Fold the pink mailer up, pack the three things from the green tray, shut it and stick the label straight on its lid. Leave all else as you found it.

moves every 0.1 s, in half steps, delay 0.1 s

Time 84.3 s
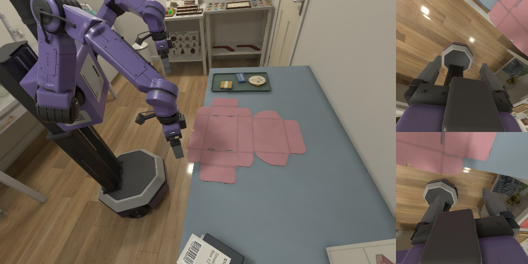C547 R470625352500600500524500403094e408525386 L453602452500600500524500403094e396544514

hold
R500494500 L500494500
R500480500e500482500 L500480500e500482500
R500462500e500464500 L500462500e500464500
R500448500e500448500 L500448500e500448500
R500450500e503446499 L498450499e502448501
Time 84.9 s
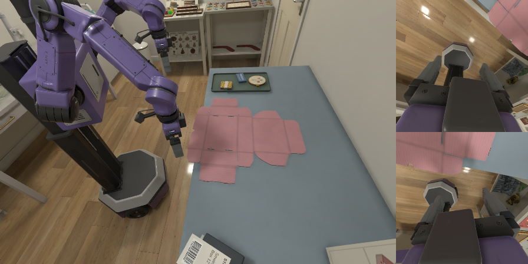C547 R470623352500600500524500403094e407523386 L453600452500600500524500403094e396541514

R500464500e503460499 L500464500e500460500
R500482500 L500482500
hold
hold
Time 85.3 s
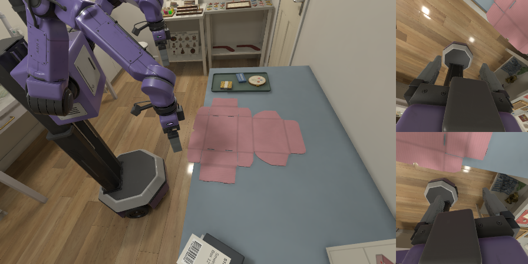C547 R470616352500600500524500403094e408515386 L453593452500600500524500403094e396534514

hold
B500500499
B500500493
B500500482
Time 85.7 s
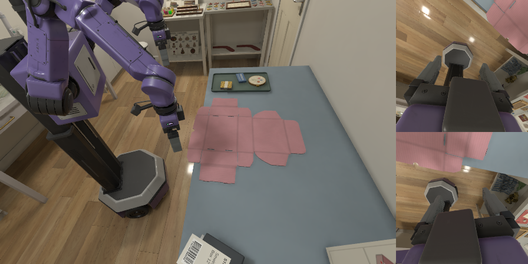C547 R470616352500600500524500403094e408515386 L453593452500600500524500403094e396534514

R498500499 B500500467
B500500453
R498500496 L500500496 B500500441
R498500496 B500500432
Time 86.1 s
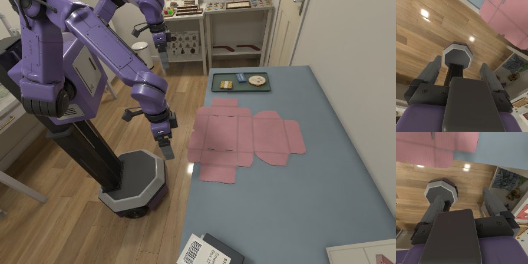C547 R463616342500600500517500401094e404515381 L455593443500600500517500401094e403534509

L499500497 B500500425
B500500421
R498500499 B500500418
L498498499 B500500419
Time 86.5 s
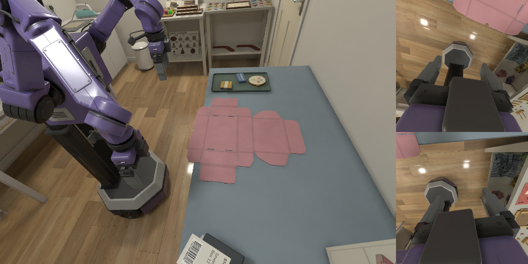C547 R444616319500600500496500400094e394515369 L457593420500600500496500400094e419534495

B500500421
B500500427
B500500435
B500500446
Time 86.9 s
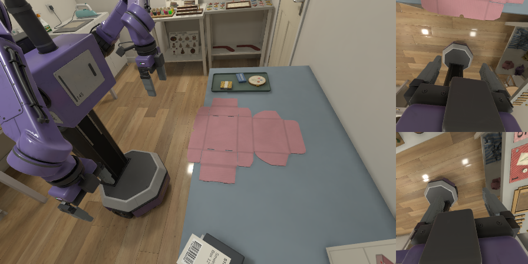C547 R418616299500600500475500403094e381515359 L453593395500600500475500403094e433534476

R502498501 L501500503 B500500458
B500500471
R503498502 B500500485
R505500503 L502500504 B505500500
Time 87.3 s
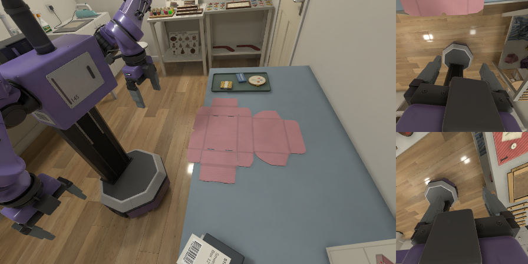C547 R402616290500600500463500407094e372515354 L448593381500600500463500407094e439534464

B517500516
B533501530
L511504501 B547502542
R512504500 B557503550
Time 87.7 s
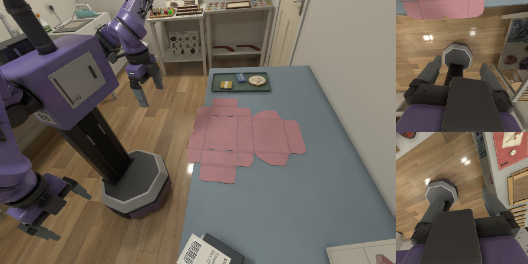C547 R411615290501600500465500406094e380515353 L454592382501600500465500406094e443534465

B562503554
R502498504 B561503553
B556503549
B546502541
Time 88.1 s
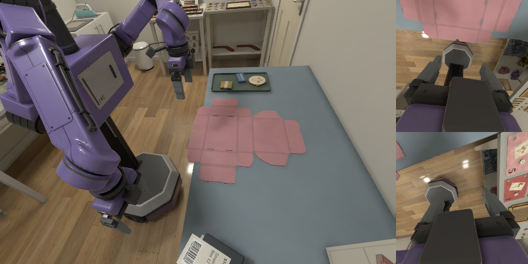C547 R454616294500600500479500402094e413515352 L483593392500600500479500402094e459534472

R496498500 B533501528
B517500513
R489496496 L490496497
hold
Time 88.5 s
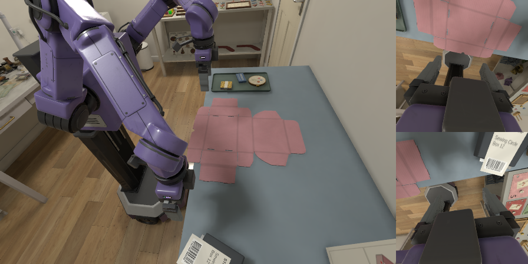C547 R479616300499600500488500401094e432516354 L500593400499600500488500401094e468534477

hold
hold
hold
hold
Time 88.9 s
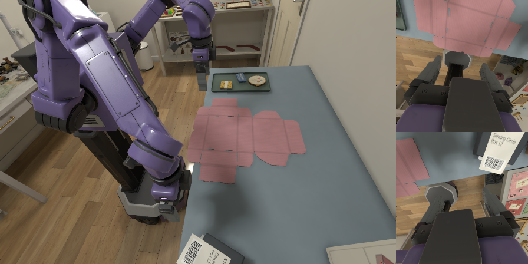C547 R477616299500600500488500401094e432515353 L498593399500600500488500401094e468534477

L505500498498498495500
L520502497497496485500
L541506496495492472500e504508509
L564506493491490458500e507512516
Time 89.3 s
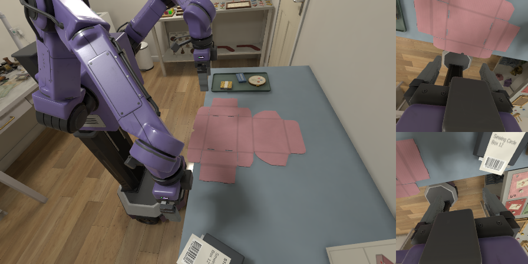C547 R477616299500600500488500401094e432515353 L499593399503600499489500401094e467534477

L582500484483488445500e511520522
L597488474473486434500e511522529
R498500499 L606472463459488426500e512528539
L610454456443490422500e514536552
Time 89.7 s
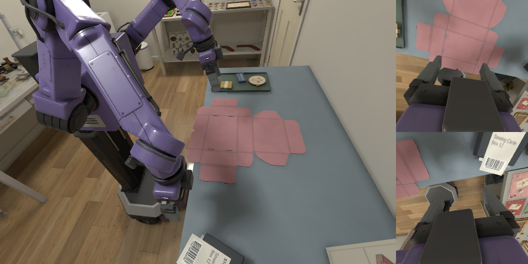C547 R478616299500600500488500401094e432515353 L511593397530595493495495400094e469537480

L609444458428496425500
L597442467417502432500
L578454489412508448500e504576599
L550474510413516462500e495584607
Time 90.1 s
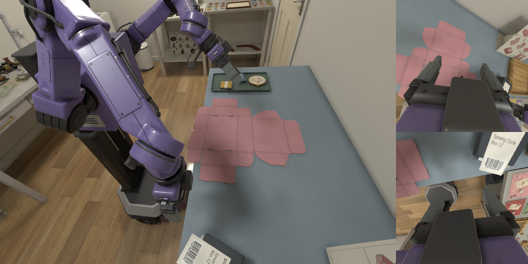C547 R477616299500600500488500401094e432515353 L529586390565567466490463408094e471544490

L520496525421524478500e483588612
L489518535431532488500e473592609
L462536538444538498500e463582598
L441548540456540505500e455576592
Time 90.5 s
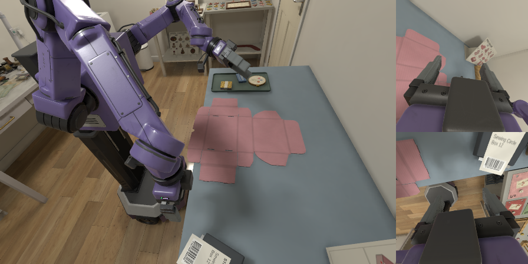C547 R478616299500600500488500401094e432515353 L535583392569533435473429435094e470557507

L428552538467538509500e454566577
L426554534477534512500e457550560
L434548527484530512500e463538546
L447540521492524509500
